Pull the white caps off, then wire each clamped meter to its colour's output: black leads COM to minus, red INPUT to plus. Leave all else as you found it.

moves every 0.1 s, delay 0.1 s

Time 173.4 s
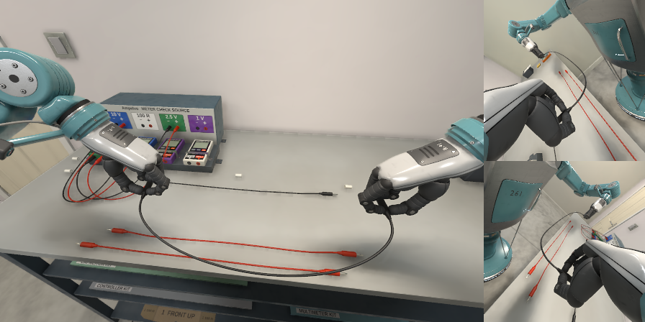C538 R561565302500600500401500512000t518536605i519556608m507545563e631539252 L459565314500600500401500511000t519465606i519445608m507455563e384550285 E506538

R499500499500499500500
R500500500 L500500500500500500500
hold
hold
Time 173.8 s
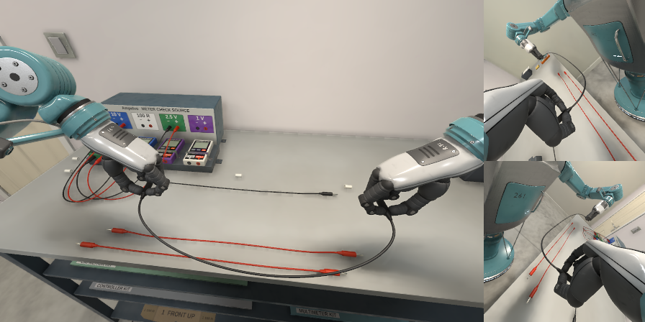C538 R561565302500600500401500512000t518536605i520556608m507545563e631539253 L459565314500600500401500512000t519465606i519445608m507455563e384550285 E506538

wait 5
B501503500
B504509500
Lt500487493i503513490 B509518500
B514528500
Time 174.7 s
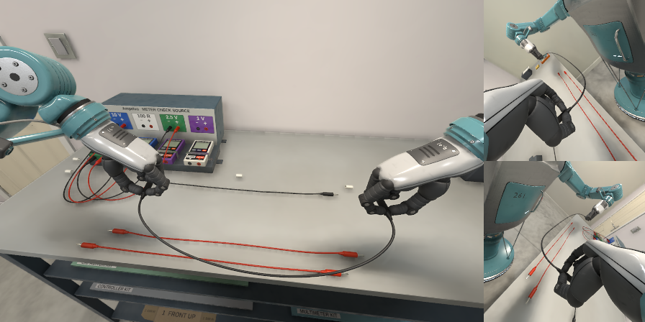C538 R561565302500600500401500512000t518536605i520556608m507545563e630539253 L459565314500600500401500511000t519465606i519445608m507455563e383550285 E506538

B518537501
B522545501
B525551500
L499501501 B527555500
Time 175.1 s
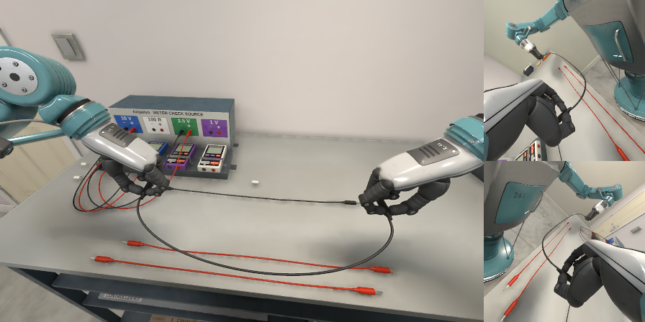C538 R561565302500600500401500512000t518536605i520556608m507545563e628539254 L459565314500600500401500512000t519464606i519445608m507455563e381550287 E506538

B528558501
B528559501
B528559501
B528558500
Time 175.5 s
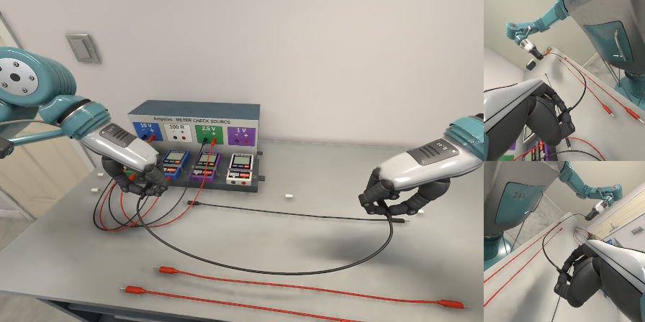C538 R561565302500600500401500512000t518536605i520556608m507545563e628539254 L459565314500600500401500512000t519465606i519445608m507455563e381550286 E506538

B527555500
B524549501
B521543501
B517536500
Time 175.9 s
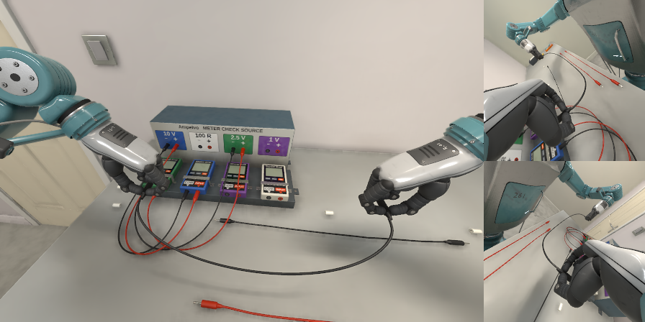C538 R561565302501600500401501512000t518536605i520556608m507545563e629539254 L459565314500600500401500512000t519465606i519445608m507455563e382550286 E506538

B513527500
B509518500
B504509500
hold
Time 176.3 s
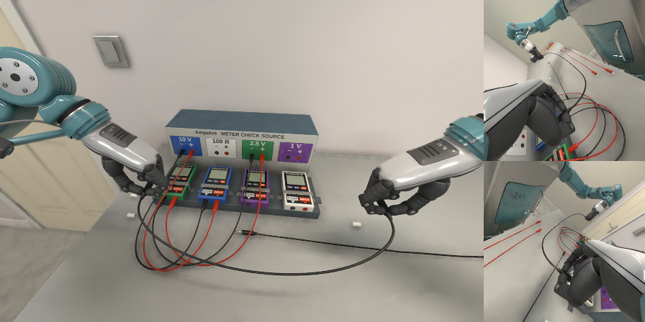C538 R561565302501600500401501512000t518536605i520556608m507545563e631539252 L459565314500600500401500512000t519465606i519445608m507455563e384550284 E506538

hold
Rt502512494i502486490
hold
hold
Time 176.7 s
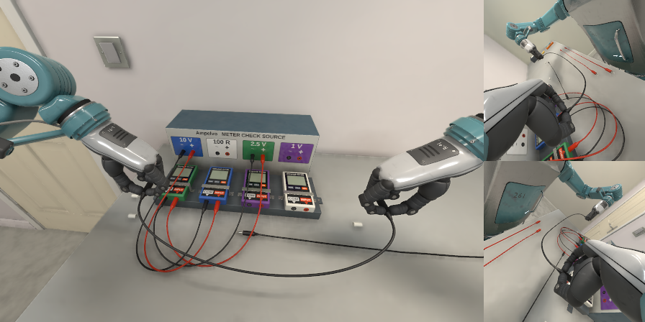C538 R561565302500600500401500512000t518536605i519556608m507545563e631539253 L459565314500600500401500512000t519464606i519445608m507455563e384550285 E506538

hold
Lt500488494i503514490
hold
hold
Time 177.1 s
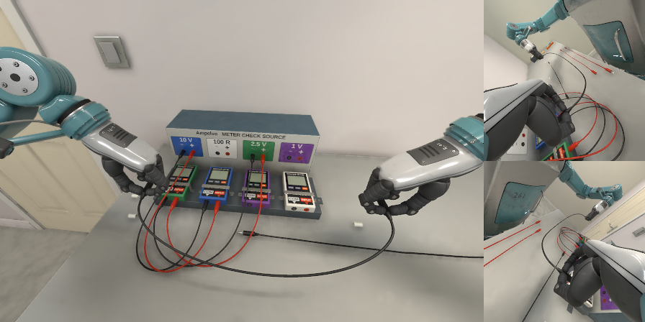C538 R561565302500600500401500512000t519536605i519556607m507545563e631539253 L459565314500600500401500512000t519465606i519445608m507455563e384550285 E506538

R482517507498499500500 L515509520499502500500
R464533514496499501500 L529518540499504500500
R458541518495499501500 L535523552499505500500
R461538516497499501500 L533520552500504500500
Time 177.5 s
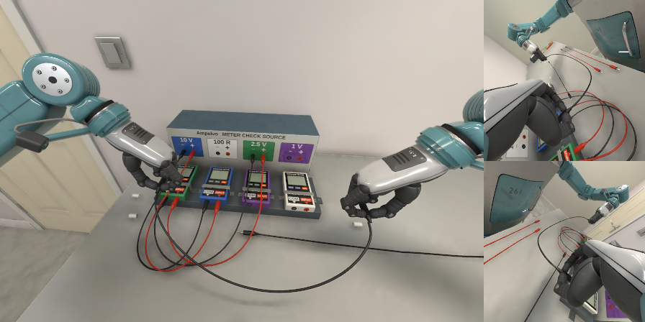C538 R552574305500600496401500510000t519536605i519556607m507545563e625543262 L467570324500600498401500515000t518465606i519445608m507455563e395554295 E506538

R465533513498499500500 L530517552500503500500
R469531512e481510523 L527516553
R476528513 L522516550
R484525512500500501500 L517515542
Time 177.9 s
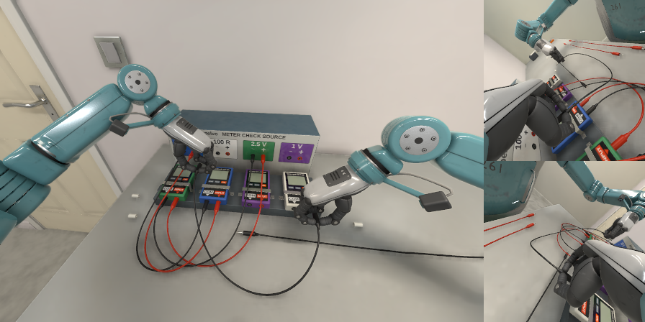C538 R538588311500600493400501509000t519536605i519556607m507545563e617548273 L479578346500600497402501519000t518465606i519445608m507455563e415554306 E506538

R490521510 L511515532
R495518510 L507514523
R498512507 L503511513
R500507504 L501507506501500501500
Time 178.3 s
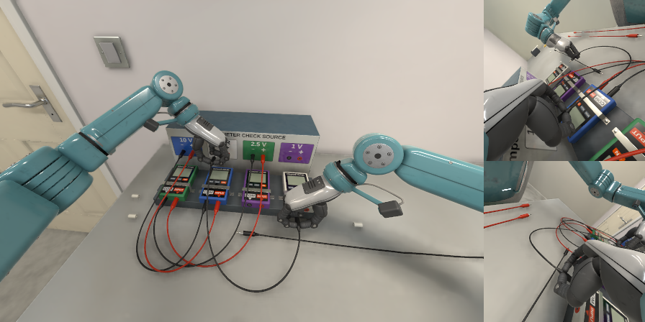C538 R534597316499600493400500509000t519536605i519556607m507545563e614553276 L484584358500600497402501519000t518465606i519445608m507455563e425553309 E506538

R500503502
L500500501
hold
hold
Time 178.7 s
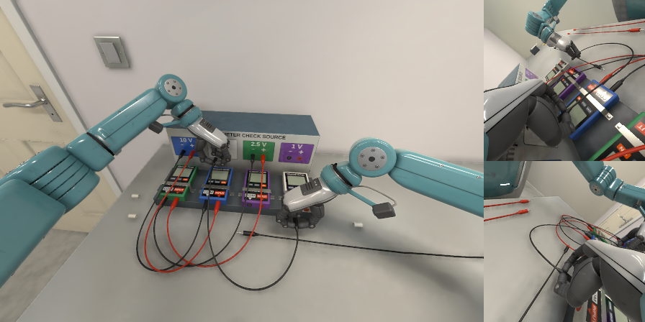C538 R534598317499600493400500509000t519536605i519556607m507545563e614553276 L484585359499600498402500519000t518465606i519445608m507455563e426553310 E506538

L500500500
hold
hold
L501501500
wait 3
R500499501500501500500 L500499501
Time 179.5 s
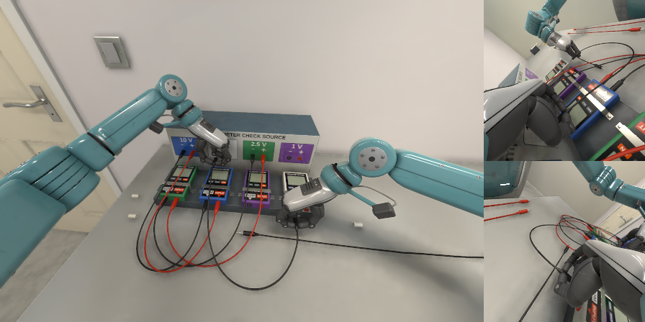C538 R534598317499600493400500509000t519536605i519556607m507545563e614553276 L484585359499600498402500519000t518465606i519445608m507455563e426553310 E506538

R500499503500502500500 L500499502500501499500
R501500504 L500499504
R501500505 L500500505
R500500505 L501500505501500500500
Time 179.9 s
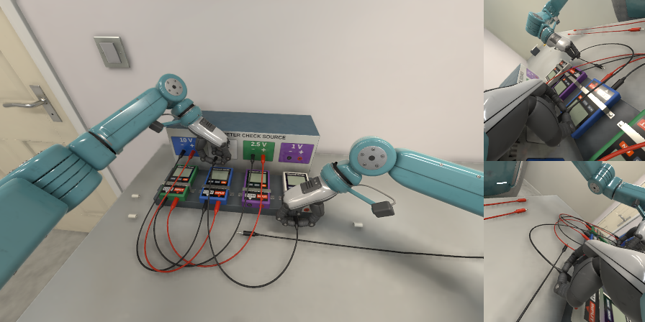C538 R534598318499600493401500511000t519536605i519556607m507545563e614553276 L484585361500600498402501520000t518465606i519445608m507455563e428552310 E506538

R500500505 L501500505
R501500504 L500500505503500500500
R501500505 L500500504506500499500
L500499503506500499500
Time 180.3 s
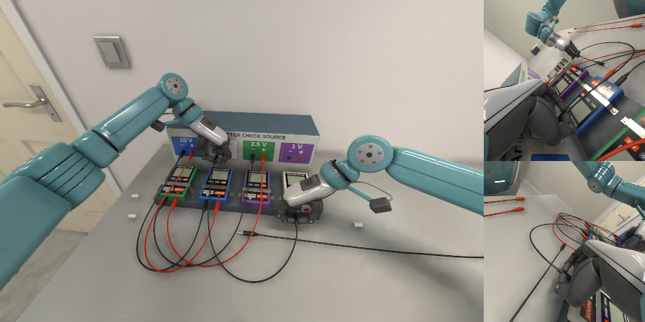C538 R534598320499600493401500511000t519536605i519556607m507545563e613553277 L484585363501600502402500520000t518465606i519445608m507455563e428552310 E506538

R500500503 L500499503
hold
R501500502 Lt499488494
hold
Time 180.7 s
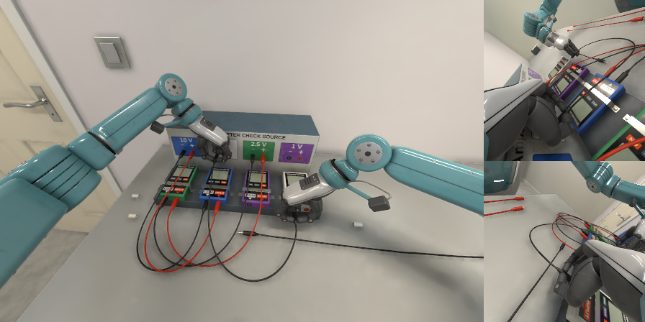C538 R534598320499600493401500511000t519536605i519556607m507545563e612553278 L484585363501600505402500520000t518465606i519445608m507455563e427553310 E506538

Rt501512495
hold
hold
hold
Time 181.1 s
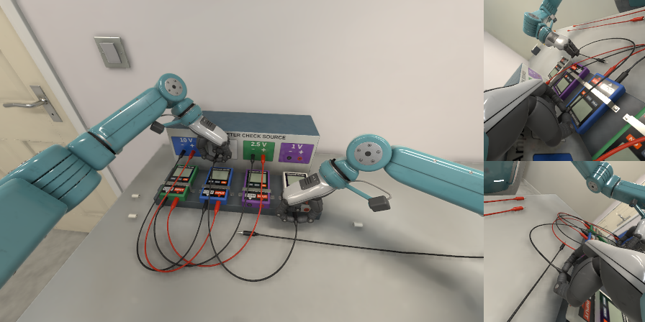C538 R534598320499600493401500511000t519536606i519556607m507545563e612553278 L484585363501600505402500520000t518465606i519445608m507455563e427553310 E506538

hold
hold
hold
R502500505 L500500505502500499500
R502500508 L500500508503499499500
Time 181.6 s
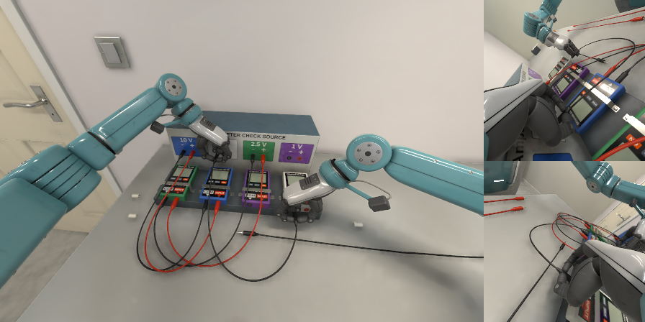C538 R534598321499600493401500511000t519536606i519556607m507545563e612553278 L484585363501600505402500520000t518465606i519445608m507455563e427553310 E506538

R503500510 L500501509503499499500
R503500510501500500500 L501501509504499500500e499496501
R503500512 L501501511504499500500
R503500513 L500500512504499499500
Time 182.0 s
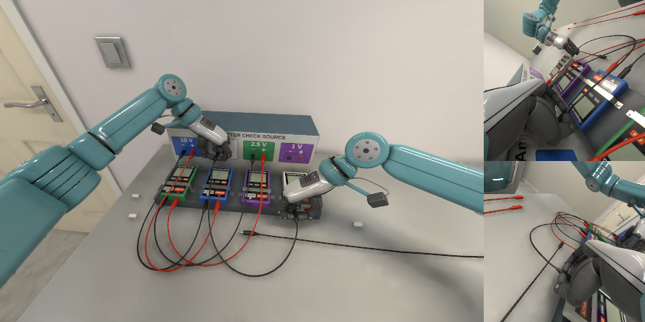C538 R535598323499600493401500510000t520536606i519556607m507545563e611554279 L485585366502599510402500519000t519465606i519445608m507455563e426552311 E506538

R503500512501501500500
L499500508t501487492i503513491
hold
hold
